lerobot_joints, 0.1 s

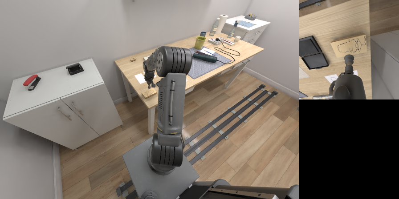R joints 38 34 18 99 -13 49 -14, 512 -197 837, 0 0 -100, 0 100 0, 40. Torso joints 392. Base. Camera 4 112 1441, 53 -32 -79, -52 -85 0
{"j1.pos": 37.7, "j2.pos": 33.8, "j3.pos": 18.1, "j4.pos": 99.2, "j5.pos": -13.2, "j6.pos": 49.1, "j7.pos": -13.7, "grip.pos": 100, "t1.pos": 391.7, "forward.pos": 0.0, "left.pos": 0.0, "turn_left.pos": 0.0}

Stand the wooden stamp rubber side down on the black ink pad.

{"j1.pos": 37.2, "j2.pos": 34.9, "j3.pos": 17.6, "j4.pos": 99.8, "j5.pos": -13.6, "j6.pos": 47.4, "j7.pos": -13.2, "grip.pos": 0, "t1.pos": 391.7, "forward.pos": 0.0, "left.pos": 0.0, "turn_left.pos": 0.0}
